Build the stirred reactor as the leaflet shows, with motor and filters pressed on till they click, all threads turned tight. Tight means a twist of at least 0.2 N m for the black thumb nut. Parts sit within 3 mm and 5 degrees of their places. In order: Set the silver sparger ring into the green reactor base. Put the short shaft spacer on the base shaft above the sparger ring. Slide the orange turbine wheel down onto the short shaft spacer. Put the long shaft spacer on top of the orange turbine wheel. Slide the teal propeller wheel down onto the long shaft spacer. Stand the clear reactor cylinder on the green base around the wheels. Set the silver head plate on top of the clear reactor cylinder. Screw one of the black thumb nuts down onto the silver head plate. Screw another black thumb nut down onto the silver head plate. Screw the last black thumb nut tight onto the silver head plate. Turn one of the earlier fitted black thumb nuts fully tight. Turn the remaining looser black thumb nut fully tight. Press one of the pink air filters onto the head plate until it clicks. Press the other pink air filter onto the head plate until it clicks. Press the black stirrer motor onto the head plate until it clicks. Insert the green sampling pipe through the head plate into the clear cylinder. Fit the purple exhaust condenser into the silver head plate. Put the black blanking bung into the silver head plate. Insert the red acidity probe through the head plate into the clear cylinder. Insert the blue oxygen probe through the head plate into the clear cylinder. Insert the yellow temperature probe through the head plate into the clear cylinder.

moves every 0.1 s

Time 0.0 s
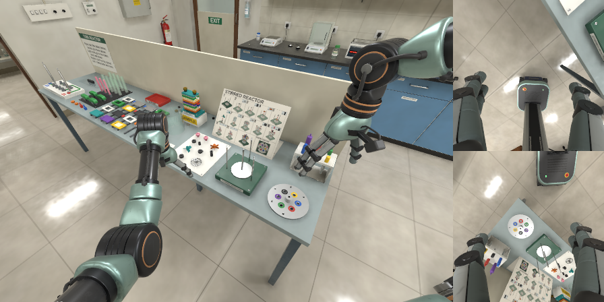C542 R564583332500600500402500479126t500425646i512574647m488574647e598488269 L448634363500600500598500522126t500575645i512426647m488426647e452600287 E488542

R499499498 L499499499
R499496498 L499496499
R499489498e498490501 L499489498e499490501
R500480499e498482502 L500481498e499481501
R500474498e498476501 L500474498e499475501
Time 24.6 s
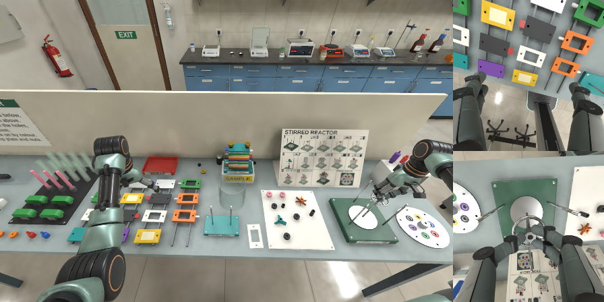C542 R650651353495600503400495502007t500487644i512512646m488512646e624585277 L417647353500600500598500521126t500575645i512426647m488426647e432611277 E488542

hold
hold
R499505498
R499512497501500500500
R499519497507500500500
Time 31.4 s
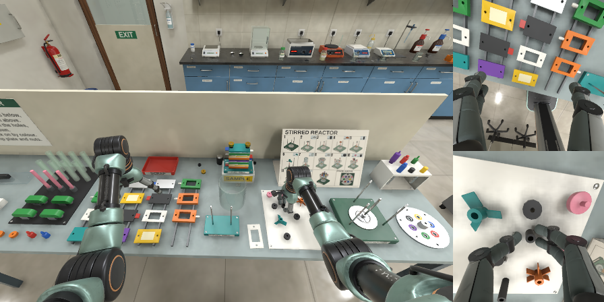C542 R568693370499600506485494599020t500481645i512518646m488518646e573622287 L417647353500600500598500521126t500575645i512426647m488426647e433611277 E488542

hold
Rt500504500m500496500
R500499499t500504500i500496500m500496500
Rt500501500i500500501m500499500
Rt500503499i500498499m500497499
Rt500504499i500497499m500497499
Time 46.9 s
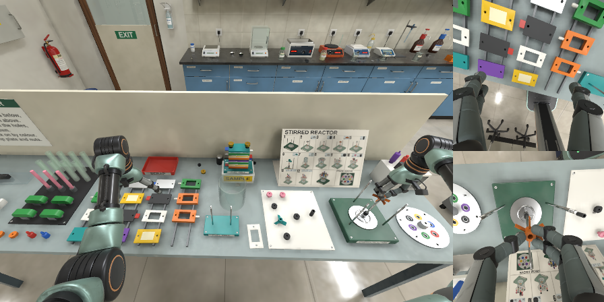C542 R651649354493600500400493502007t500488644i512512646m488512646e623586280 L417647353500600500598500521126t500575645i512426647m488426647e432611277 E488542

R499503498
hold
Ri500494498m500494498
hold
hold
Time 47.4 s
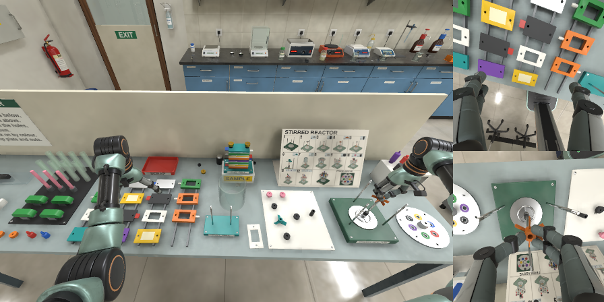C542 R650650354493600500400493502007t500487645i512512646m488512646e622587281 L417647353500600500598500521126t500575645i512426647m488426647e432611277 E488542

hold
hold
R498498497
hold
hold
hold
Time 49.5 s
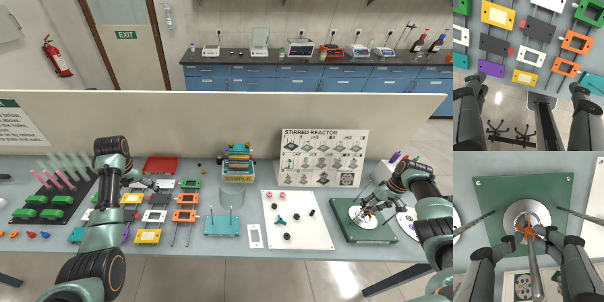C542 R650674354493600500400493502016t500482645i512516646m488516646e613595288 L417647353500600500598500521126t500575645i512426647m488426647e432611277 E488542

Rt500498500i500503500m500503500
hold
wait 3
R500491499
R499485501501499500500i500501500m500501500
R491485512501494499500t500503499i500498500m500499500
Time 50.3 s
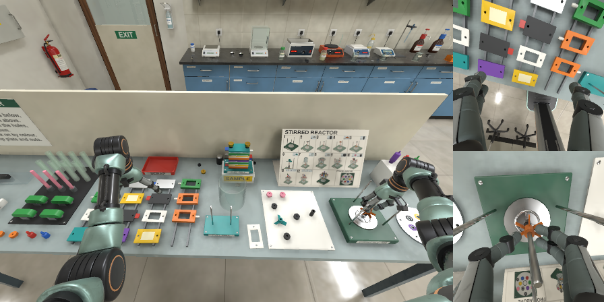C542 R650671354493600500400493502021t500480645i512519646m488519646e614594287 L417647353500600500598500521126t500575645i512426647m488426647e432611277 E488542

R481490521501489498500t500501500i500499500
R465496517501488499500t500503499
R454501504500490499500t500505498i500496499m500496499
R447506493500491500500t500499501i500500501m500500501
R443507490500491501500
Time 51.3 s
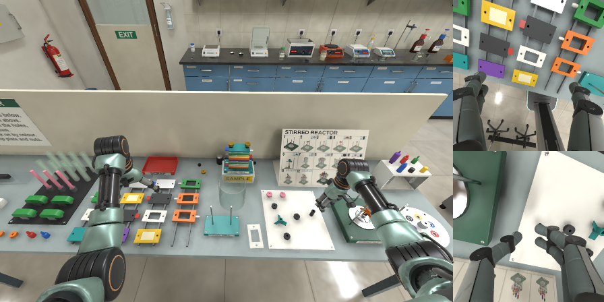C542 R604679360495600498407494465019t500481646i512518647m488518647e601612281 L417647353500600500598500521126t500575645i512426647m488426647e432611277 E488542

R478514501500495500500
R491509499500498500500
R497503499
hold
hold
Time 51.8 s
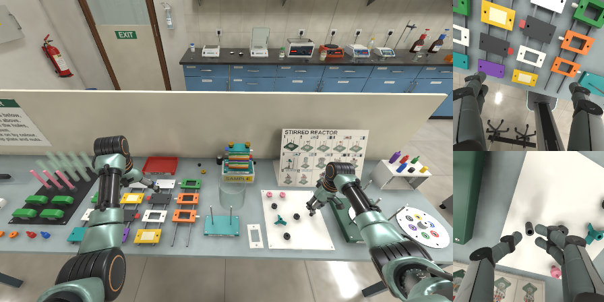C542 R598683360495600497408494460019t500481646i512518647m488518647e596614283 L417647353500600500598500521126t500575645i512426647m488426647e432611277 E488542

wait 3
R500499499
hold
hold
R499505499
R499511499
R499514499
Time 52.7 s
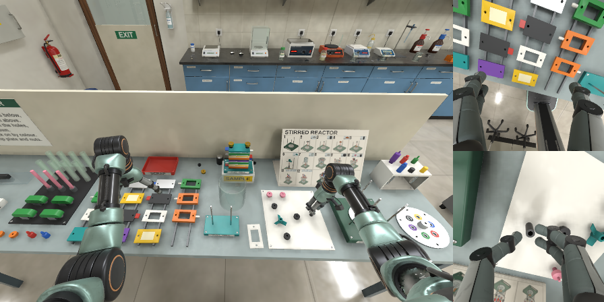C542 R598686360495600497408494460019t500481646i512518647m488518647e595615283 L417647353500600501598500521126t500575645i512426647m488426647e432611277 E488542

R499513499501499500500
R499508499
hold
hold
Rt500505500i500495500m500495500
Rt500506500i500494500m500494500
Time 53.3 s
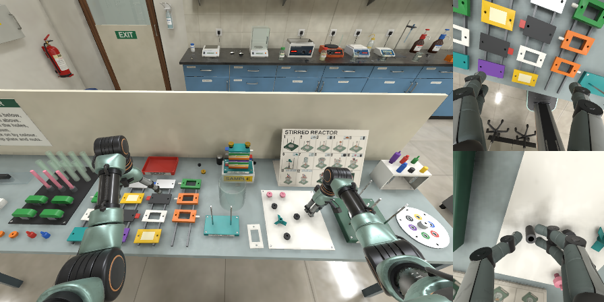C542 R598690361495600498409494460018t500482646i512517647m488517647e594615283 L417647353500600501598500521126t500575645i512426647m488426647e432611277 E488542

Rt500506500
Rt500503499i500497499m500497499
Rt500506497i500495498m500495498
Rt500501500i500498500m500499500
Ri500499500
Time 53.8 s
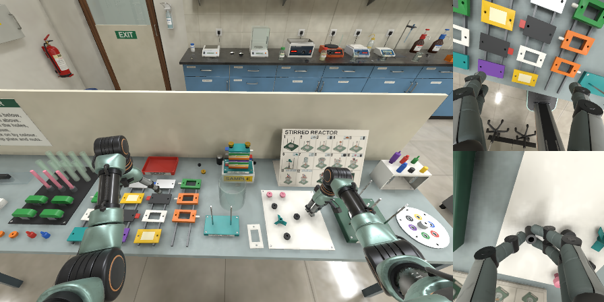C542 R598690360495600498409494460006t500488645i512512647m488511646e594615283 L417647353500600500598500521126t500575645i512426647m488426647e432611277 E488542

Rt500503499i500497499m500498499
Rt500506497i500496498m500496498
Rt500506498m500496499
Ri500496498
R500498499
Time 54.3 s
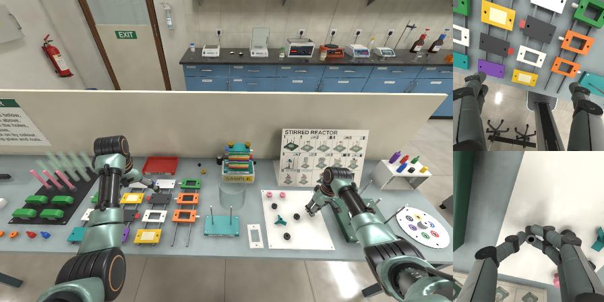C542 R598690360495600498409494460005t500489645i512512646m488511646e594615283 L417647353500600500598500521126t500575645i512426647m488426647e432611277 E488542

R500492499i500495499
R501485499500501500500t500504498i500496499
R509477497500503500500i500497499m500498499
R519471496500505500500t500502499
R531466494500507500500i500498499m500499499
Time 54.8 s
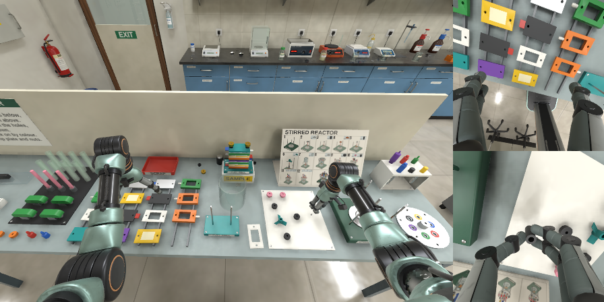C542 R602681360495600498407495463006t500488645i512512646m488511647e599613282 L417647353500600500598500521126t500575645i512426647m488426647e433611277 E488542

R540464493500509500500i500497499m500498499
R544464493500510500500t500504498i500496499m500497499
R544464493500511500500t500505498
R543463493500511500500
R544462493500511500500
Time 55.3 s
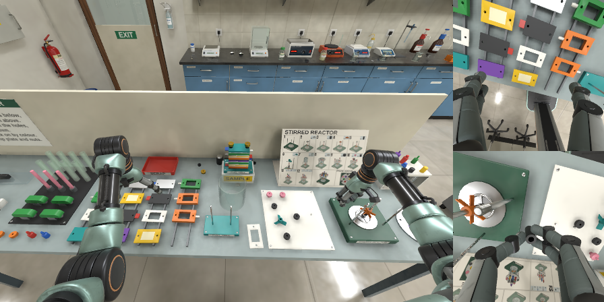C542 R624663357495600499402495480005t500489645i512512647m488511646e616599279 L417647353500600500598500521126t500575645i512426647m488426647e432611277 E488542

R544464493500511500500i500495498
R544464493500511500500
R541467493500510500500
R536472493500508500500
R527482495500506500500
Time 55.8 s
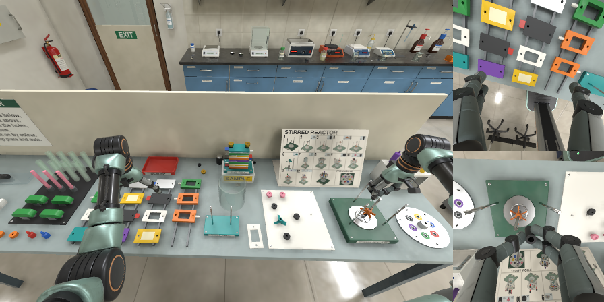C542 R646647355494600500400494498005t500489645i512511646m488511646e624585279 L417647353500600501598500521126t500575645i512426647m488426647e432611278 E488542

R517493496500504500500
R506500497
R501500498500501499500
hold
hold
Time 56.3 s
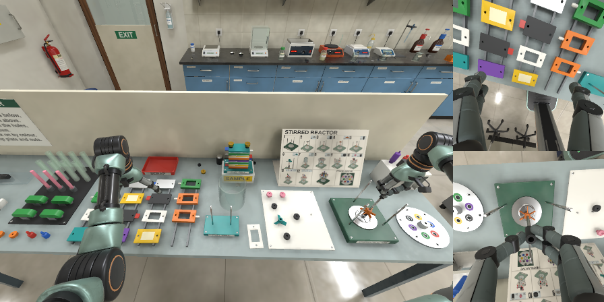C542 R651645354494600500400494502005t500489645i512511646m488511646e624584279 L417647353500600500598500521126t500575645i512426647m488426647e432611277 E488542

hold
hold
R499499498
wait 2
R498500498
R498502498501500501500
R499504498
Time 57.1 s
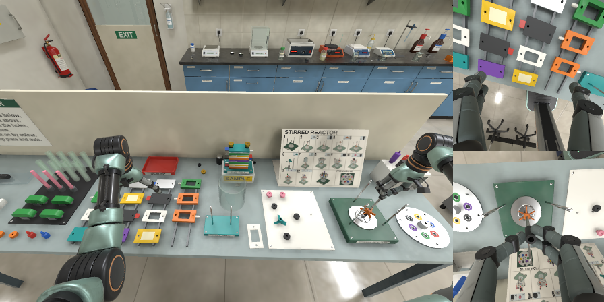C542 R650646354494600501400494502005t500489645i512511646m488511646e624584279 L417647353500600500598500521126t500575645i512426647m488426647e432611277 E488542

R500504497
R499504498
R499503498
R499502499
R499501498
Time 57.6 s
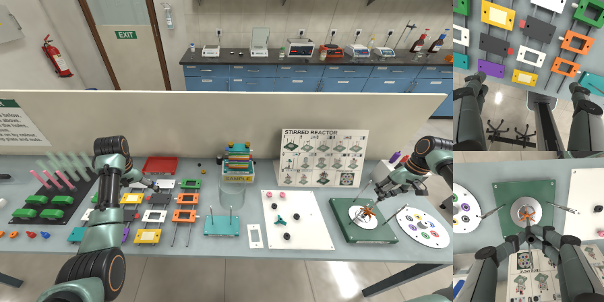C542 R651649354493600501400493502005t500489645i512511646m488511646e624585279 L417647353500600500598500521126t500575645i512426647m488426647e432611277 E488542

hold
R499498498
hold
R499499498
R499504498
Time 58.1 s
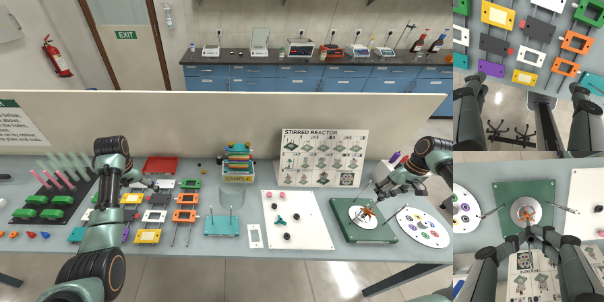C542 R651649354494600501400493502005t500489645i512511646m488511646e623586279 L417647353500600500598500521126t500575645i512426647m488426647e432611278 E488542

R499511498
R499520498
R499527499
R499530499
R498528498
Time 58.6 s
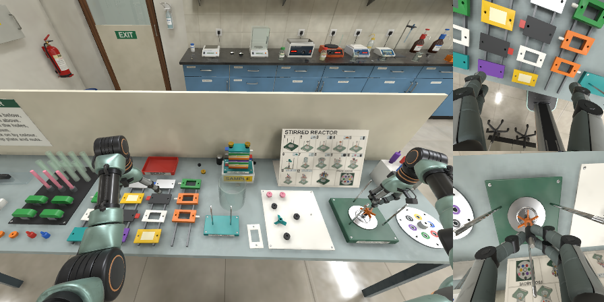C542 R650662354493600501400493502005t500489645i512511646m488511646e619591282 L417647353500600500598500521126t500575645i512426647m488426647e432611277 E488542

R499520498
R499511498t500503499i500497499m500498499
R499505498t500501500i500499500m500499500
Rt500499500i500501500m500501500
Rt500498500i500503500m500503500
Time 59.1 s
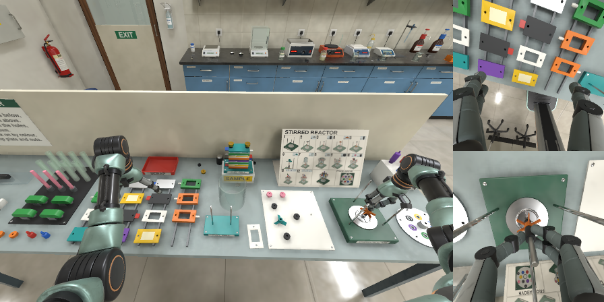C542 R650667354493600501400493502007t500487645i512512647m488511646e617593284 L417647353500600501598500521126t500575645i512426647m488426647e432611277 E488542

Rt500496500i500504500m500504500
Rt500495500i500505500m500506500
Rt500495500
hold
hold
hold
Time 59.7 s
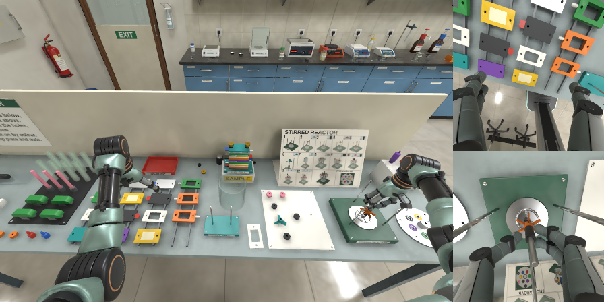C542 R650667354493600501400493502019t500481645i512518647m488518646e617593284 L417647353500600500598500521126t500575645i512426647m488426647e432611277 E488542

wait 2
R499491499
R499485497t500499500i500501500m500501500
R498483490501497503500
R495487480502493508500
R491497472503489511500i500501500
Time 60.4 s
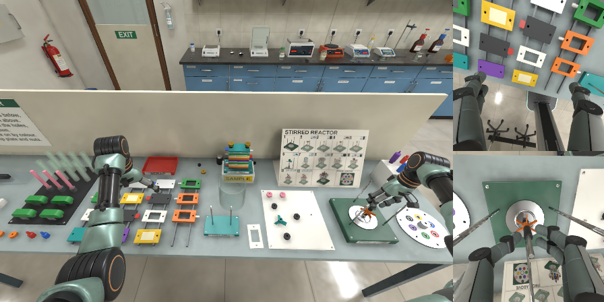C542 R650662350489599502401489498021t500480645i512518647m488518647e622590278 L417647353500600500598500521126t500575645i512426647m488426647e432611277 E488542

R487507466503486512500
R481516462501484511500
R474521463499484507500
R463522472498486498500
R453519482499488491500
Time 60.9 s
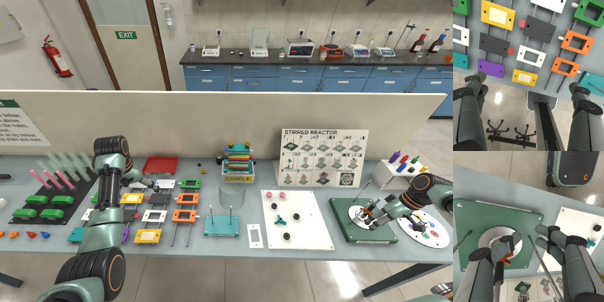C542 R638671334477597497407477472021t500480645i512519647m488519647e629584264 L417647353500600500598500521126t500575645i512426647m488426647e432611278 E488542

R446514492501492489500
R442511499503494490500
R442508505504496493500
R441506510504496496500
R443505513502497497500
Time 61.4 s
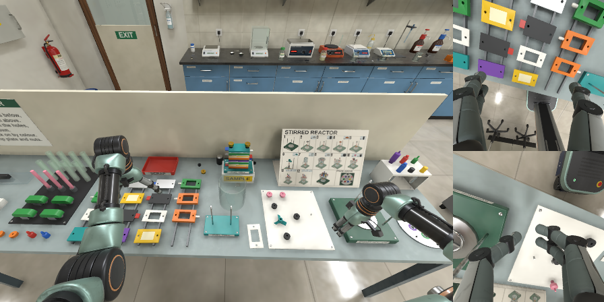C542 R610677334492600500408493462021t500480645i512519647m488519647e625595259 L417647353500600501598500521126t500575645i512426647m488426647e432611278 E488542

R443505516500497498500
R444505518499497499500
R443505519499496499500
R444505520499496499500
R445505520499496500500
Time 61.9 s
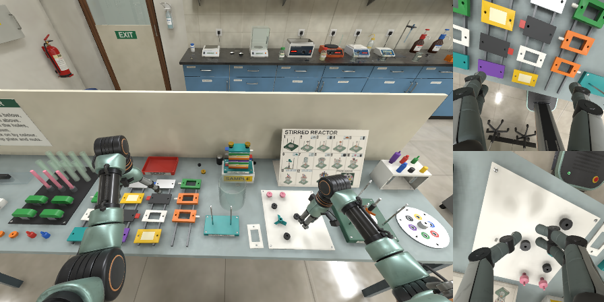C542 R581680344495600498410495456021t500480645i512519647m488519647e599620266 L417647353500600501598500521126t500575645i512426647m488426647e432611278 E488542

R449506519500496500500
R454508517500497499500
R467508511500498499500
R479507506
R491505502
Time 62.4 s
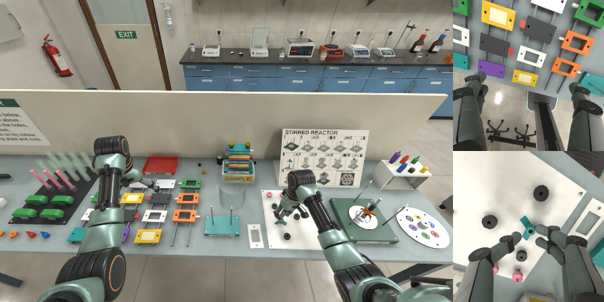C542 R561684352495600497412495452021t500480645i512519647m488519647e577627274 L418647353500600500598500521126t500575645i512426647m488426647e433611277 E488542

hold
hold
hold
hold
hold
R501499499
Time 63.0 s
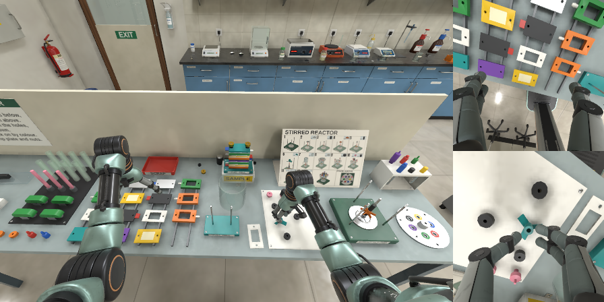C542 R561685352495600498412495452021t500480645i512519647m488519647e576627275 L417647353500600500598500521126t500575645i512426647m488426647e433611277 E488542

hold
R501499500
hold
hold
hold
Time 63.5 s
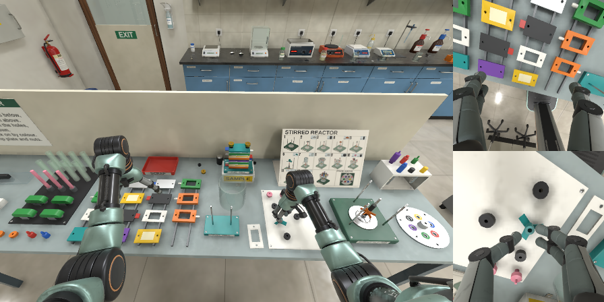C542 R561685352495600498412495452021t500480645i512519647m488519647e576627275 L417647353500600500598500521126t500575645i512426647m488426647e433611277 E488542

R499505499
R499511499500500501500
R499515499
R500514499
R500508499
